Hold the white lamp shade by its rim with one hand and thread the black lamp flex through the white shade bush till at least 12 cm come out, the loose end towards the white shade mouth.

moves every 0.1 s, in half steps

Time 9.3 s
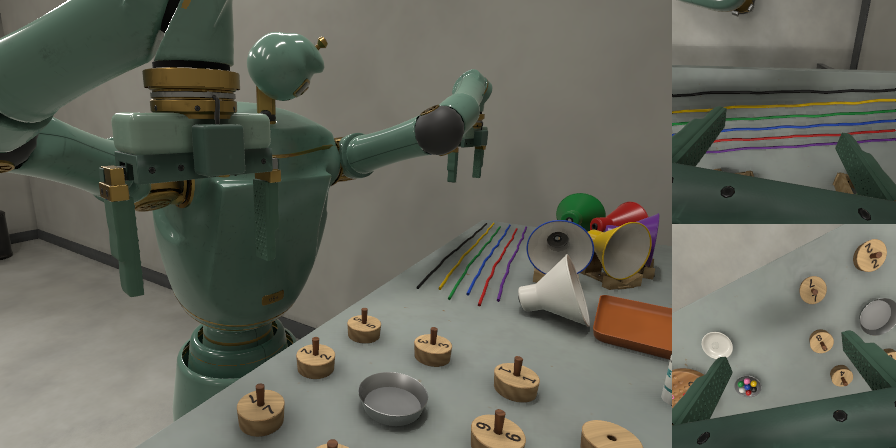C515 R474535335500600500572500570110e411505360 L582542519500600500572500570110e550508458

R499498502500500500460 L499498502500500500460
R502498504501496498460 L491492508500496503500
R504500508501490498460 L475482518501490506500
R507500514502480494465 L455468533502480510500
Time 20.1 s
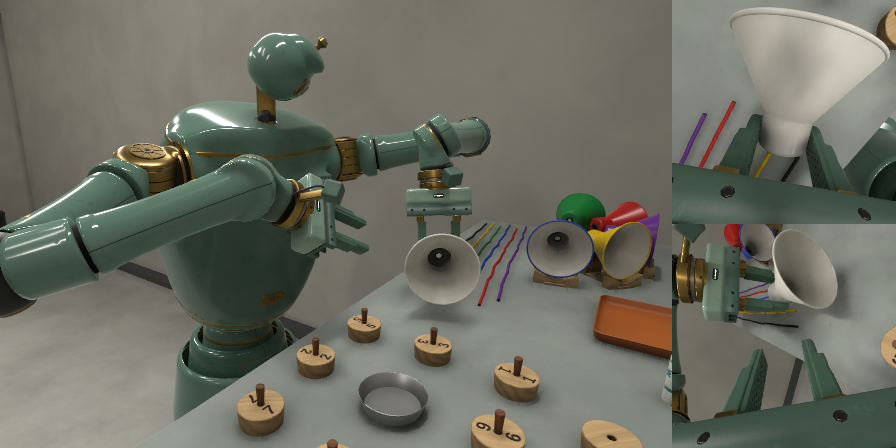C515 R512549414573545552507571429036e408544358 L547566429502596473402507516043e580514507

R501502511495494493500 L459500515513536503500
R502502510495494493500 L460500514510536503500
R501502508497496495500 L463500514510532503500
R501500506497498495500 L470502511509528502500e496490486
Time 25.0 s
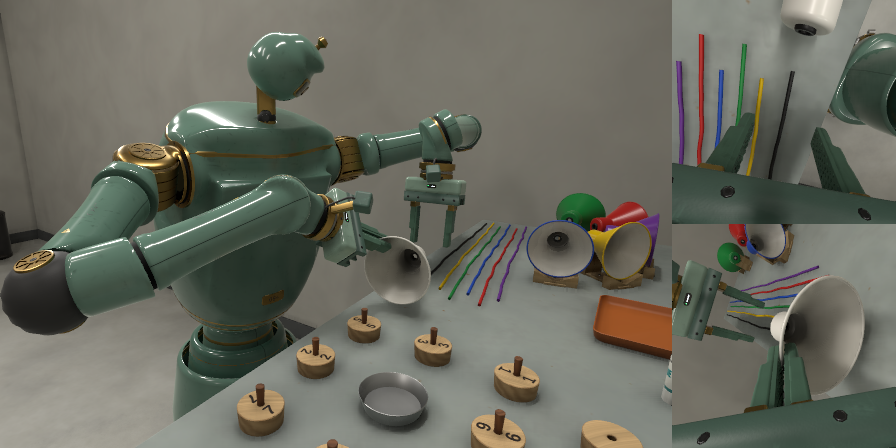C515 R523555424573542553514567427004e422550359 L550565458494599491414500550057e580513530

L554512604514502493500
L553514603514500493500
L551522599511500493500
L547528588508500496500
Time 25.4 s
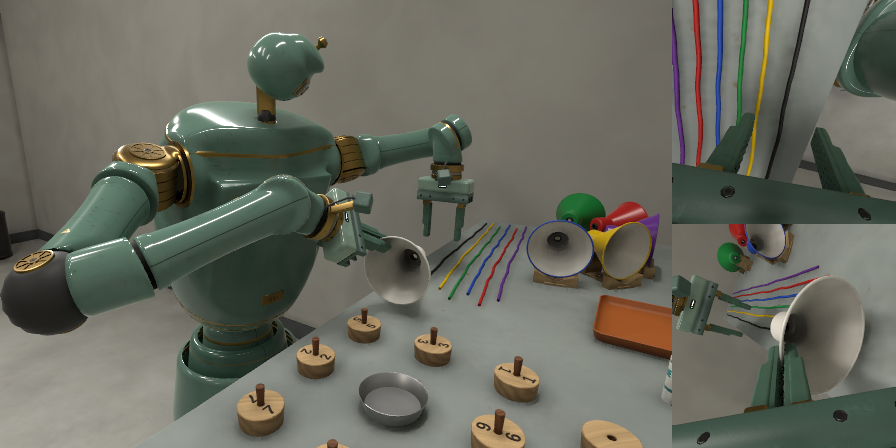C515 R523555424573542553514567427004e422550359 L561568479499600498414500551057e575518550

L538528570
L526522550504500498500
L516514528
L505506512
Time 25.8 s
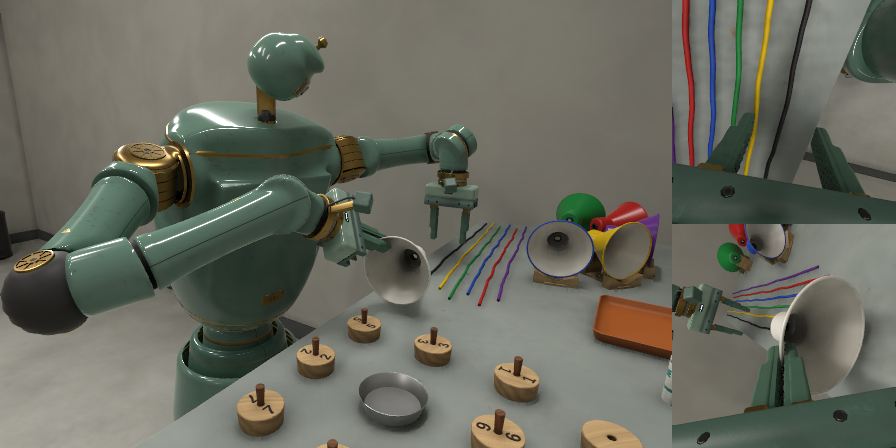C515 R523555424573542553514567427004e422550359 L566573489499600500414499551057e570524561

hold
hold
hold
L499508502498500499461
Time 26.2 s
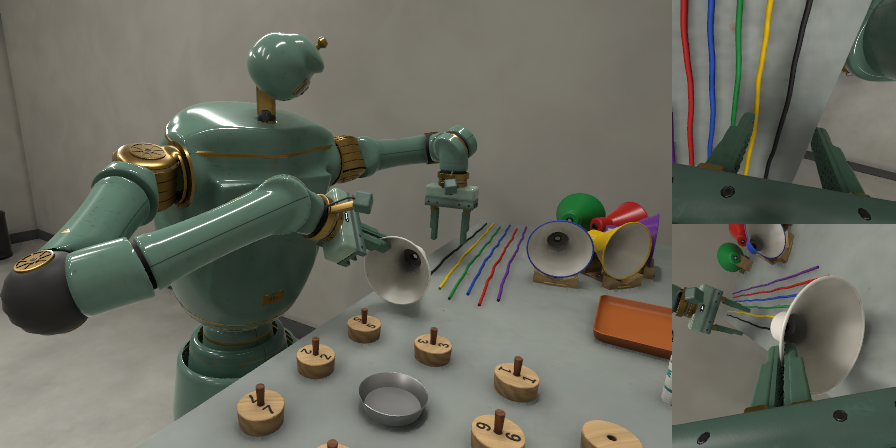C515 R523555424573542553514567427004e422550359 L567574490500600501414499551056e570524561

L499516502
L499530502
L499538502
L499538502
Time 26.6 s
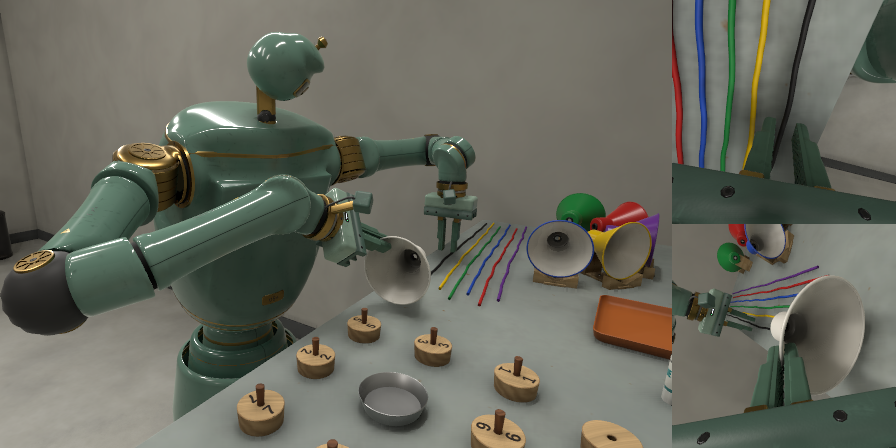C515 R523555424573542553514567427004e422550359 L566580490500600500414500551018e569526562

L499532502
L500522500
L500512500
L499506502
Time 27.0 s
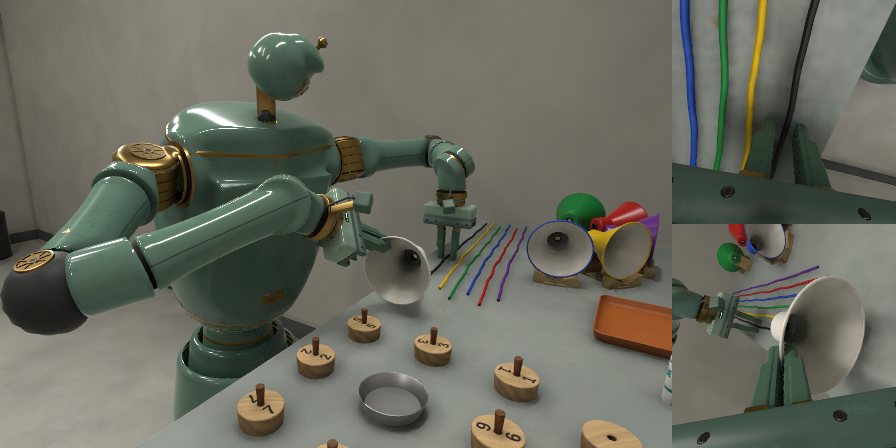C515 R523555424573542553514567427004e422550359 L567584490500600500414500551018e569527562

hold
hold
L499502502500500500482
hold
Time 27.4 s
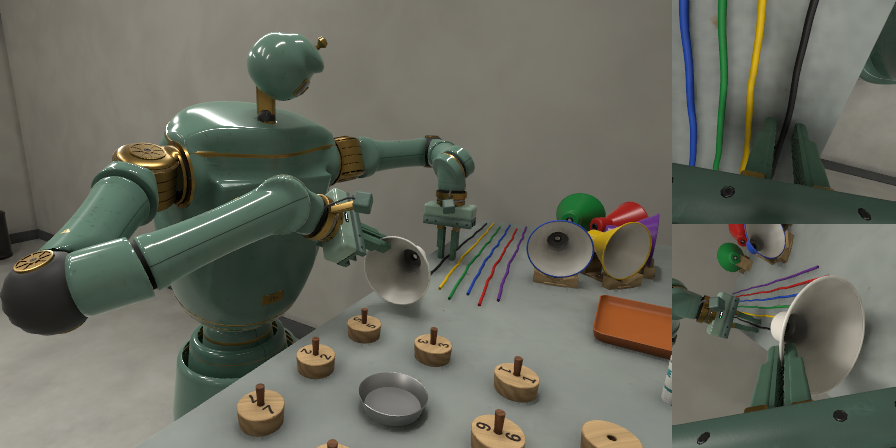C515 R523555424573542553514567427004e422550359 L567584490500600500414500551017e569527562

hold
hold
hold
hold
L500482500
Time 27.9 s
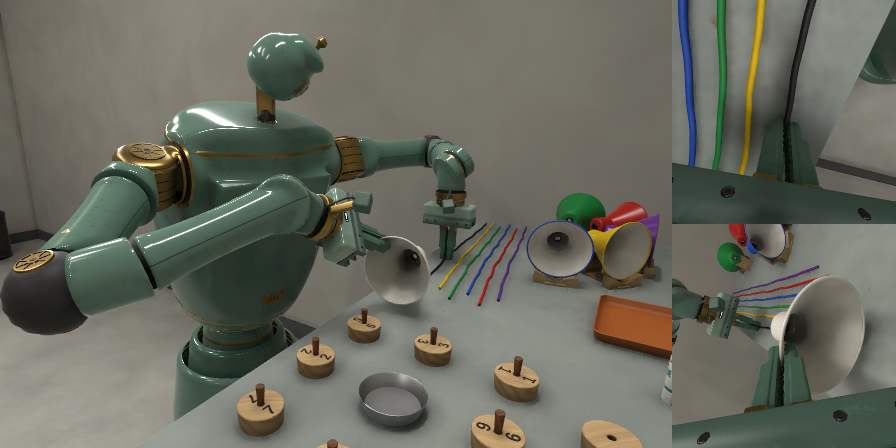C515 R523555424573542553514567427004e422550359 L566584490500600500414500551005e569527562

L501460498
L501428496497500500500
L504408493496498502500
L503406490495498503500
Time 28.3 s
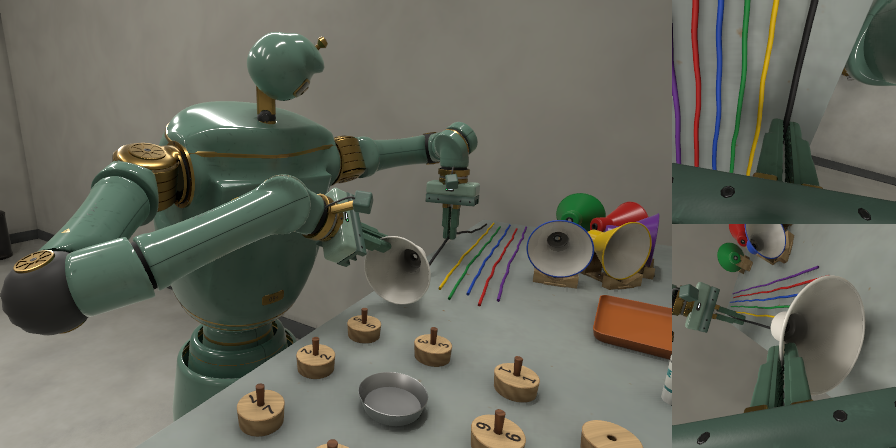C515 R523555424573542553514567427004e422550359 L567572489500600498414501551005e569525562

L505420488
Re500500500 L504442493497500503500e503476490
L503464497
L501482498
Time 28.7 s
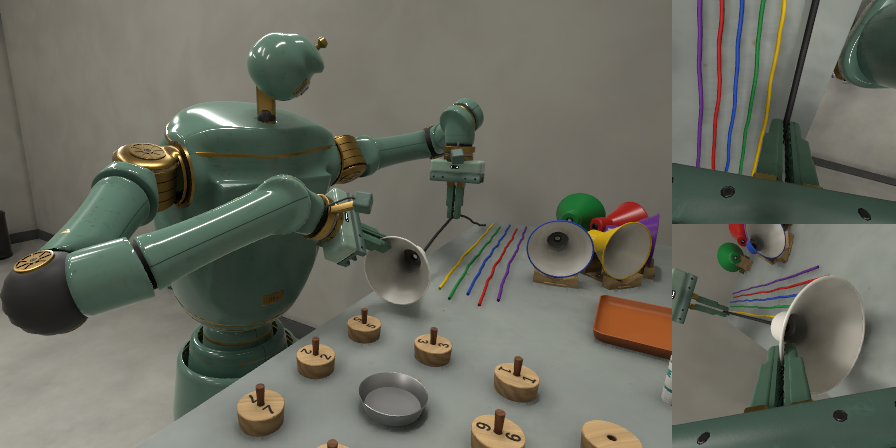C515 R523555424573542553514567427004e422550359 L568559487498600496414500551005e570520560

hold
hold
hold
L498502499496500502500
L497508495495500503500
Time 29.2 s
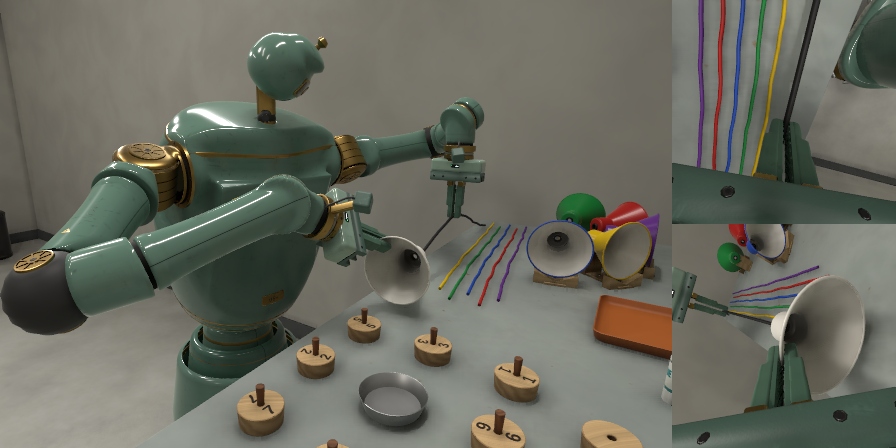C515 R523555424573542553514567427004e422550359 L568559487497600495414500551005e570520560

L494514492491500505500
L490516487488500505500
L487512481491500505500
L487506479495500503500
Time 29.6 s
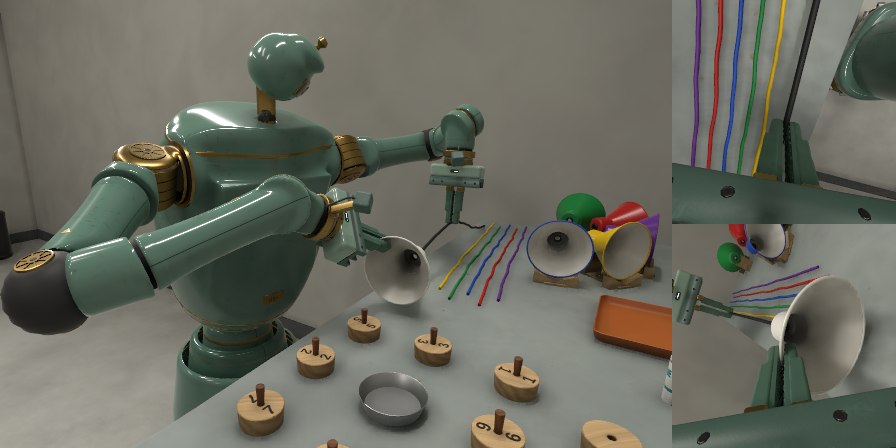C515 R523555424573542553514567427004e422550359 L566562484494599488414500550005e570522561

L486504476
L483502476
L483502476
L485502477
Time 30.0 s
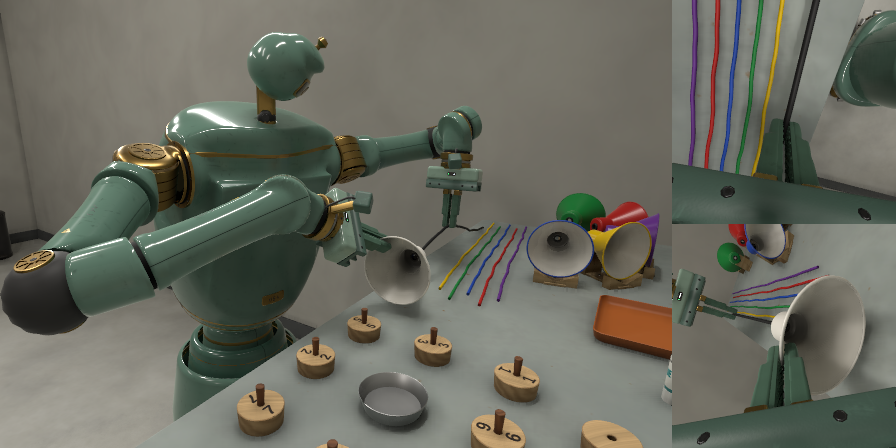C515 R523555424573542553514567427004e422550359 L563563479493599488414500550005e572520557

L490500481
L492500488
L495500493
hold
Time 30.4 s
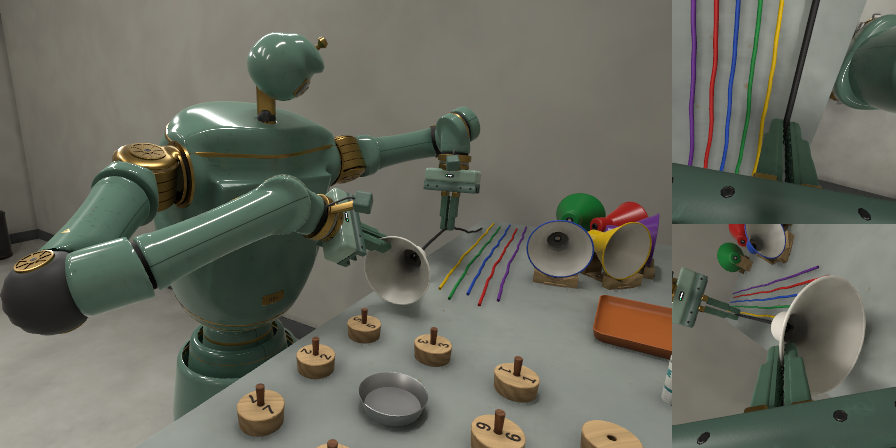C515 R523555424573542553514567427004e422550359 L562563476493599488414500550005e573519554

hold
L499498502
hold
R501498506 L495500496
R504498511499500502500 L492502488
R509498518 L484504479
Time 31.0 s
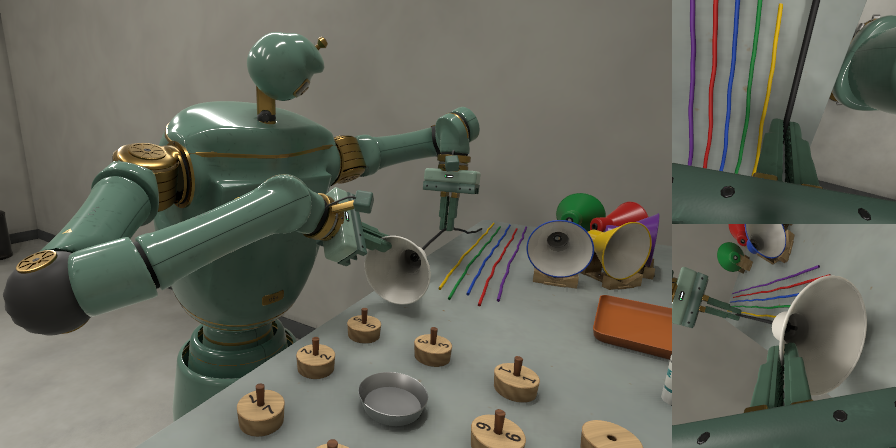C515 R523555425573543553514566427004e423550359 L561563475493599488414500550005e574518552

R511496522496500502500 L480504471
R512496526496500502500 L477506465
R511494527496500502500 L477506465
R512494526496500502500 L476504467e512484461
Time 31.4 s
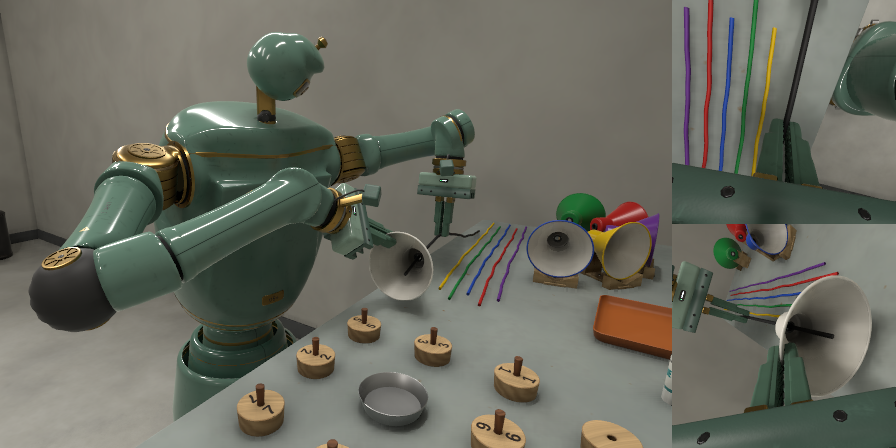C515 R526555430572546552513565425004e430549360 L557565468493599488414500550005e577516545

R511494527496500502500 L476504467e511482462
R511496527496500502500 L476504467
R512498526495500503500 L477506468
R512506523486500507500 L482518475503502497500
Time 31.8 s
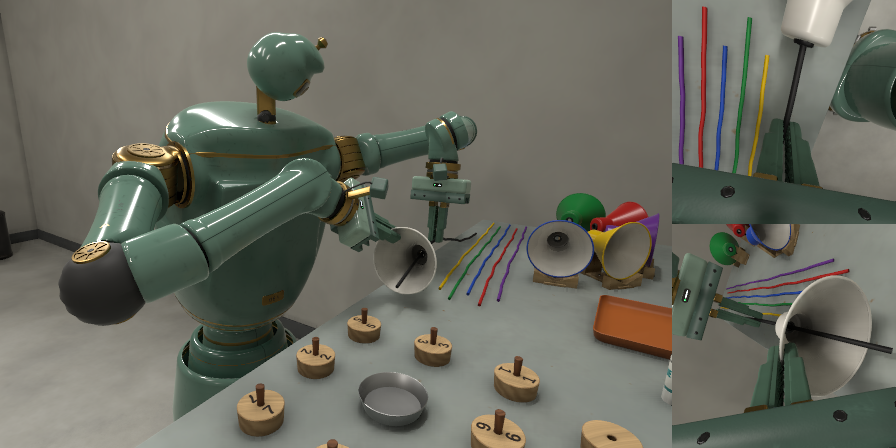C515 R529555435571549550511563423004e438548361 L552566461493599488414500550005e579513536

R511518522477500512500 L487532484507502495500
R509528520472500516500 L494542492511500493500
R507530516472500516500 L498544499511500493500
R505526512474500515500 L499538502511500493500
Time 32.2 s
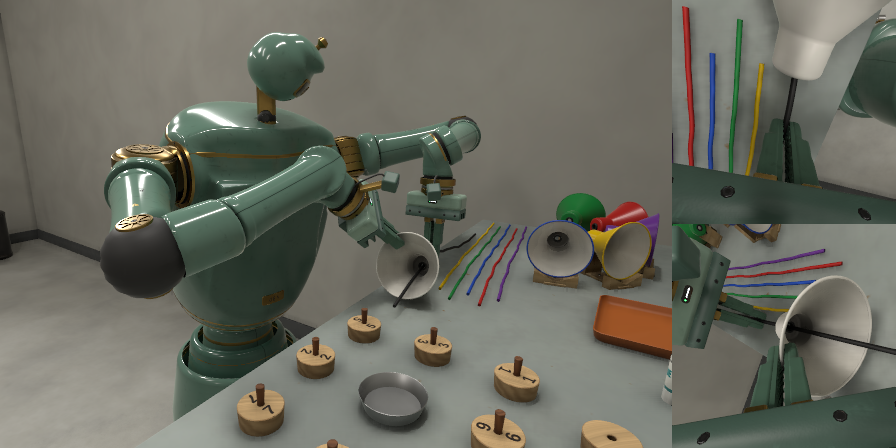C515 R531560439566564540506549413004e449540364 L551574459497600495414500551005e580513528

R505520509480500512500 L499530502508500494500
R504514508485500509500e528468513 L498520499505500497500
R501510506491500505500 L500514500
L499506502501500498500
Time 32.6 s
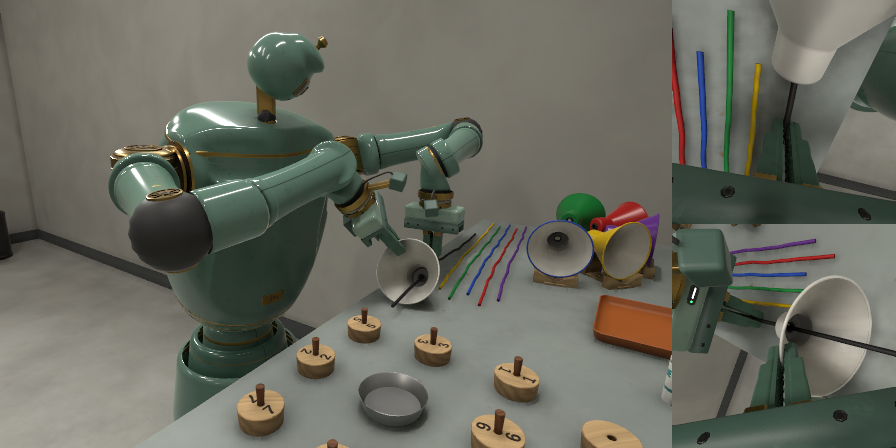C515 R532563441561572532503539408004e455533366 L551579459500600500414500551005e581514524

hold
R499500502499500502500
hold
hold
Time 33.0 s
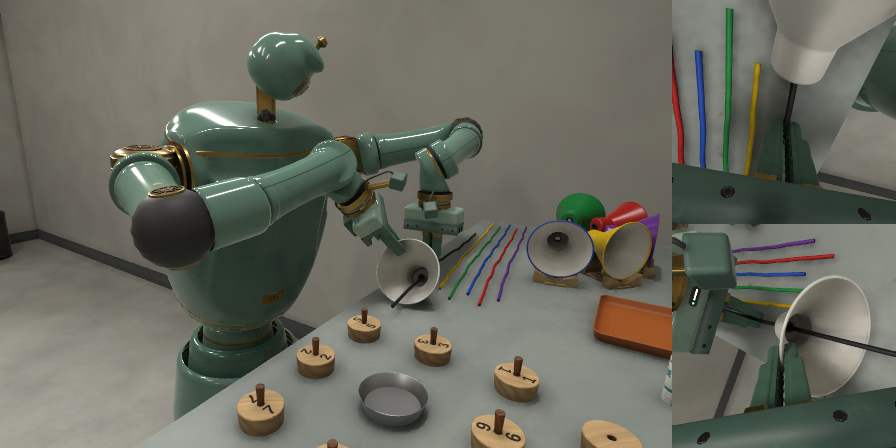C515 R532563441561573532503538407004e455533366 L550580459500600500414500551005e581514523

hold
R500502500500500500532 L498498499500500500517
hold
hold
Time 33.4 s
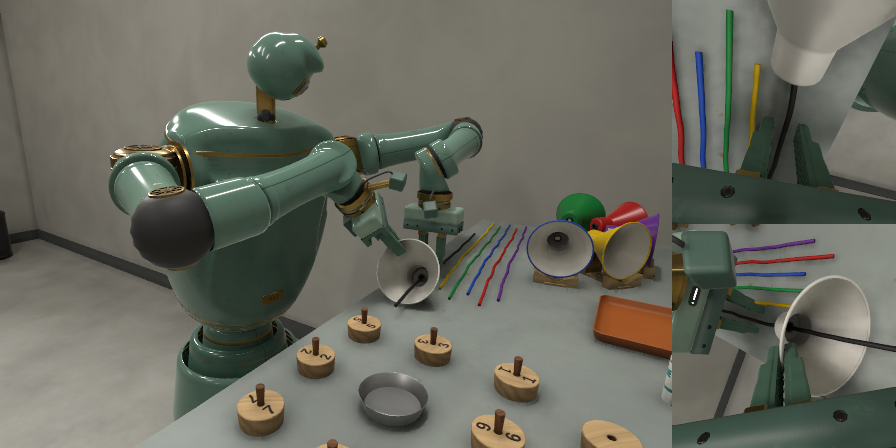C515 R532564441561573532503538408004e455533366 L550579459500600500414500551022e581514523

hold
hold
hold
R499498502 L499498502
